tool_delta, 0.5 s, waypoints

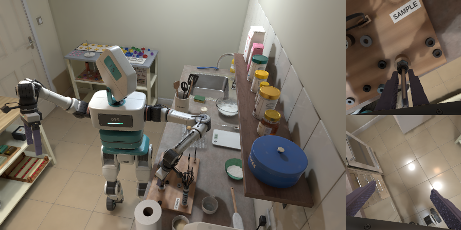R -598 784 747, -1 94 -34, -68 25 69, 128. L -26 1112 811, -20 97 13, -56 0 -83, 23. Base. Camera 1193, 2 61 79, 100 -4 0

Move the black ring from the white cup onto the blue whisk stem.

R500500500 L500500500500500499517 B500500500
